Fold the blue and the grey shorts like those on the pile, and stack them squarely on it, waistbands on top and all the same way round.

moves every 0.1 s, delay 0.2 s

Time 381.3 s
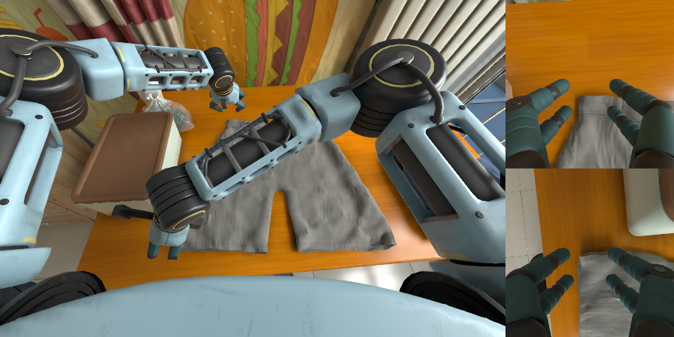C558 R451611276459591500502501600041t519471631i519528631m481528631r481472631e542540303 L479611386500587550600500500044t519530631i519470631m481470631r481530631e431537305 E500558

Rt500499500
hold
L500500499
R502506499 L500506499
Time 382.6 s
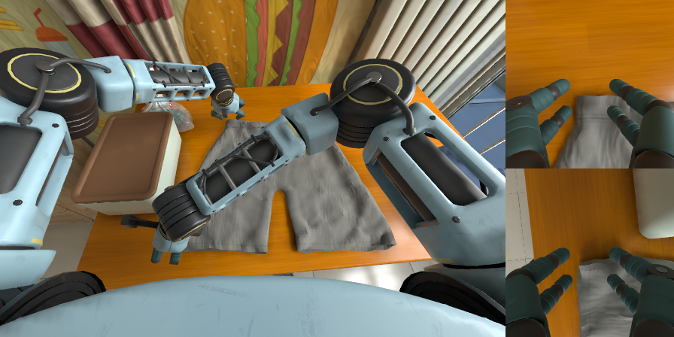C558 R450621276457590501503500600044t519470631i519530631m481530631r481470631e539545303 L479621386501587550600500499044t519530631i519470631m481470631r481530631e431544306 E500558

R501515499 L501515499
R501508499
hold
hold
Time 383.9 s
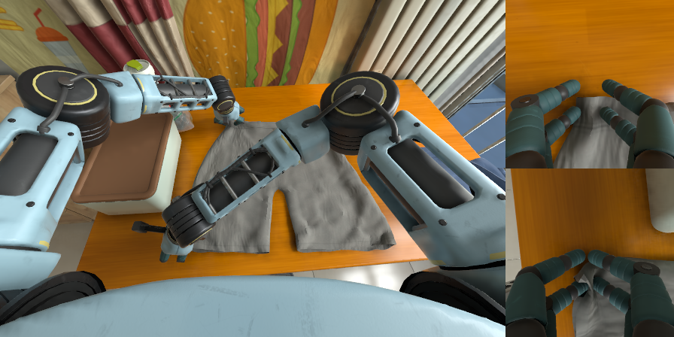C558 R450629276458591502503499600004t519487627i519506625m481510626r481492625e537549303 L479628387501587550600499499023t519521630i519482629m481482629r481520629e432549306 E500558

R500502501m500516503r500488502
Rt500501500i500498500m500506502r500497502 Lt500499500i500501500m500498501r500503502
Rt500505499i500492498m500494499r500507499 Lt500496499i500506499m500506499r500496500
Rt500509498i500486496m500485497r500515497 Lt500491498i500513497m500514497r500489497
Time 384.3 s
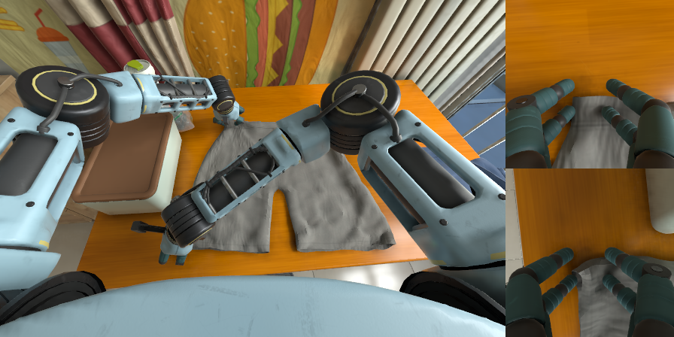C558 R450628276458591502503499600035t519474631i519525631m481525631r481475630e538549304 L479628387501587550600500499035t519526631i519475631m481473631r481523631e432549307 E500558

Rt500515495i500478492m500475492r500525492 Lt500485495i500522492m500524491r500478492
Rt500517494i500476490m500473489r500527489 Lt500483494i500525490m500527489r500473489
Rt500495502i500510503m500508503r500492503 Lt500505502i500492503m500493503r500507503
Rm500516505r500484505 Lm500485505r500516505
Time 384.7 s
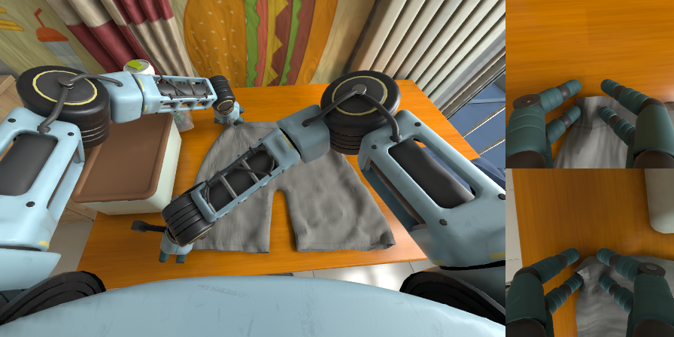C558 R450628276458591502503499600013t519483629i519512628m481515628r481486628e537549303 L479628387501587550600499499015t519517629i519486628m481485629r481515628e432549306 E500558

Rt500489504m500518506r500481505 Lm500484505r500518506
Rm500516504r500484503 Lm500487503r500516504
Rm500514503r500487503 Lm500491502r500513503
Rt500501500i500500501m500506502r500495501 Li500501500m500498500r500505501
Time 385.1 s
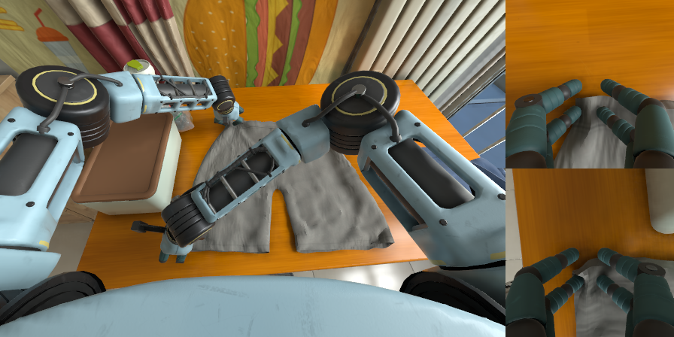C558 R450628276457590502503499600023t519480631i519519630m481518630r481482630e538549303 L479628387501587550600500499023t519521631i519482630m481480631r481518630e432548307 E500558

Rt500505499i500494499m500495499r500506499 Lt500496499i500507498m500508498r500493499
Rt500509497i500486496m500485496r500515496 Lt500491497i500514495m500517494r500484495
Rt500513495i500480492m500478492r500522492 Lt500486495i500521492m500525491r500477492
Rt500508498i500488496m500486496r500515496 Lt500491497i500514495m500517494r500483494
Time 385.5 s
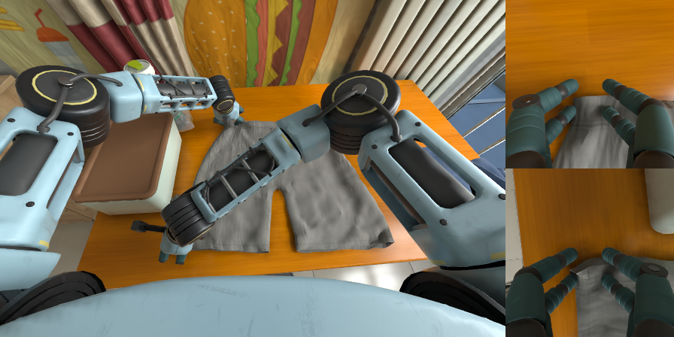C558 R450628276458591502503499600025t519480631i519521631m481522631r481477631e538548304 L479628387501587550600500499024t519521631i519481631m481476631r481522631e432548307 E500558

Rt500495503i500508504m500508504r500493504 Lt500493498i500510496m500512496r500488496
Ri500513505m500512505r500489505 Lt500508504i500486506m500491505r500510505
Ri500511504m500513505r500488505 Lm500489505r500512505
Rm500512504r500489504 Lm500488504r500513505
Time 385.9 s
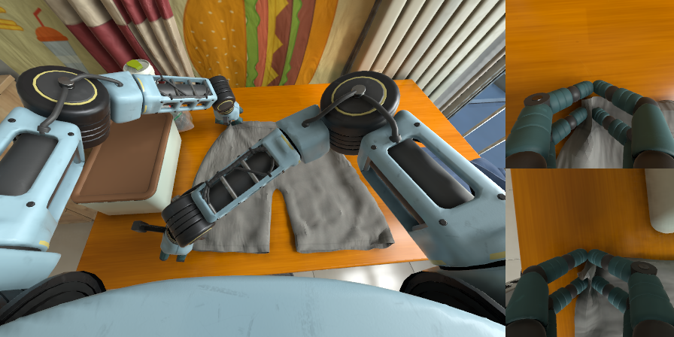C558 R450628276458591502503500600002t519489629i519507627m481510628r481490628e537549303 L479628386501587550600500499000t519510627i519497625m481490628r481509627e432549306 E500558

Rt500501500i500499500m500505502r500496502 Lt500502501i500497502m500496502r500506503
Ri500499501r500496502 Lt500499501i500499501m500498501r500504502
Rt500503500i500497500m500499501r500500501 Lt500497500i500502500m500502500r500500501
Rt500505498i500494498m500494498r500507498 Lt500495498i500508497m500509497r500493498
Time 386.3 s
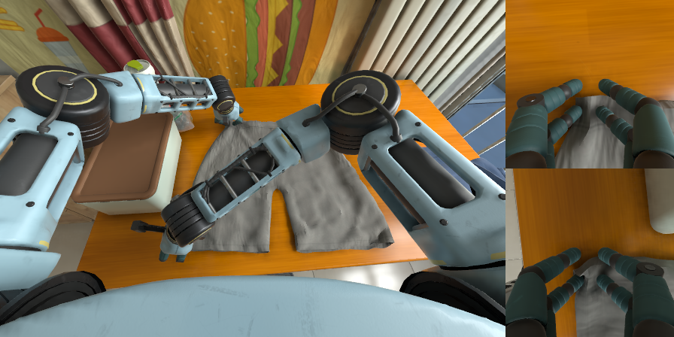C558 R450628276458591502503499600017t519483631i519517631m481516631r481485631e538548304 L479628387501587550600500499017t519517631i519484631m481482631r481515631e432548307 E500558

Rt500510496i500485494m500485494r500516494 Lt500489496i500517493m500519493r500483494
Rt500513494i500481491m500480491r500522490 Lt500487495i500521491m500522490r500479491
Rt500509496i500487494m500486494r500515493 Lt500491497i500514494m500516493r500485494
Rt500494503i500507504m500505503r500495502 Lt500505503i500492504m500497502r500504502
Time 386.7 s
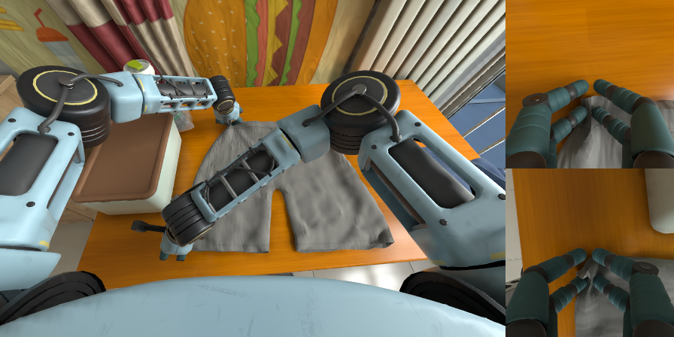C558 R450628276458591502503500600000t519491628i519507628m481510628r481492629e537549303 L479628387501587550600500499000t519509629i519494628m481490629r481509629e432549306 E500558

Rt500497502i500502502m500499500r500501500 Lt500502501i500497502m500502500r500499500
Rt500494502i500507503m500505502r500496502 Lt500504502i500493503m500497501r500504502
Rt500502499i500497499m500496499r500505499 Lt500502501i500495502m500499501r500503502
Rt500508497i500489495m500489496r500512495 Lt500499501i500498502m500501501r500501502
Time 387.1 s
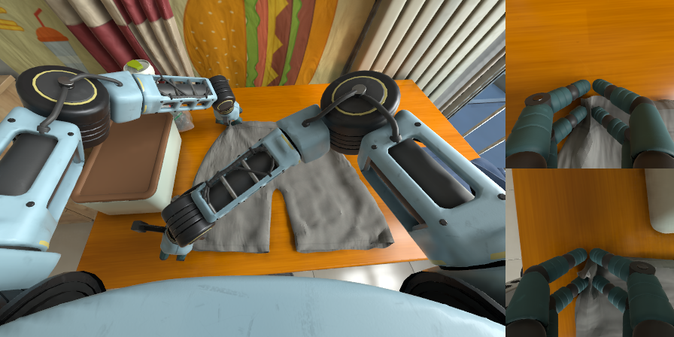C558 R450628276458591502503499600002t519489630i519508629m481510629r481491629e537549303 L479628387501587550600500499002t519511630i519493629m481489630r481510629e432548307 E500558

Rt500515494i500479489m500480490r500521489 Lt500496498i500506498m500506498r500496499
Rt500517491i500475484m500472484r500527483 Lt500489495i500517492m500516493r500486494
Rt500515492i500477485m500473484 Lt500486493i500523488m500523488r500479489
Ri500479486m500474485r500525484 Lt500490495i500516491m500520490r500481491
